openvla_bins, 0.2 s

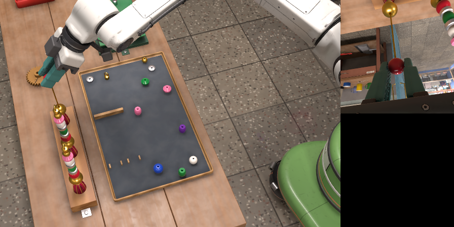R -296 -87 1113, -61 60 52, 32 79 -53, 25. Base. Camera 1095, 0 -56 -83

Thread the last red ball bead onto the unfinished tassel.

128 143 150 128 128 128 60 128 128 128
